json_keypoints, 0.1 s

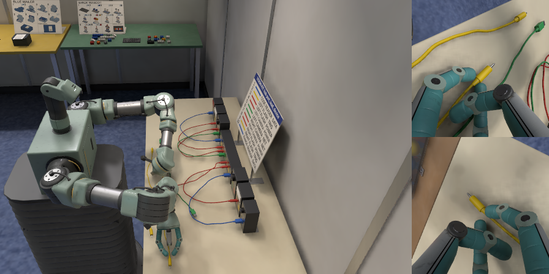R 403 -332 25, 1 -68 -73, -1 73 -68, 24, tips 0 29 103, 13 8 146, -14 8 147. L 377 146 20, -7 68 -73, -7 73 68, 24, tips 0 -28 102, 13 -8 146, -14 -8 147. Base. Camera 399 -1068 1127, 13 79 -60, 99 -13 4
{"right": {"points": [401.6, -250.3, 113.0, 403.1, -348.2, 40.2, 402.7, -316.2, 10.3], "thumb": [0.0, 28.6, 102.7], "index": [13.2, 8.3, 146.1], "middle": [-13.5, 7.7, 147.0]}, "left": {"points": [386.4, 64.7, 107.4, 375.9, 161.8, 34.4, 379.1, 130.1, 4.8], "thumb": [0.0, -28.0, 102.5], "index": [13.3, -8.1, 146.4], "middle": [-13.7, -7.6, 146.6]}, "base": [0.0, 0.0, 0.000]}

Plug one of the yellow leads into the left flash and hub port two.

{"right": {"points": [401.3, -251.3, 111.9, 402.8, -349.3, 39.3, 402.4, -317.0, 9.1], "thumb": [0.0, 28.5, 102.3], "index": [13.8, 8.7, 145.7], "middle": [-13.5, 7.6, 147.0]}, "left": {"points": [383.9, 65.5, 107.2, 364.0, 161.5, 34.5, 370.2, 129.9, 4.5], "thumb": [0.0, -28.1, 102.4], "index": [13.8, -7.7, 145.7], "middle": [-13.6, -7.6, 146.6]}}
